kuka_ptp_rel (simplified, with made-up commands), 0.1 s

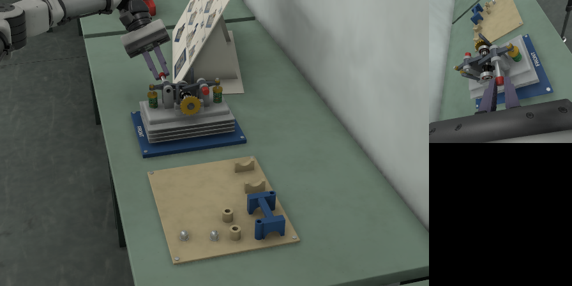R joints -64 88 95 52 41 96 -50, 767 247 973, -3 -75 -66, -88 33 -34, 14. Torso joints 689. Base. Camera 82 -1001 1695, 47 69 -55, 83 -56 -1

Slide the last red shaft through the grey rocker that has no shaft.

PTP_REL {A1 -0.65, A2 0.05, A3 -0.03, A4 1.80, A5 -0.04, A6 -0.84, A7 -0.78}
GRIP(0.5)
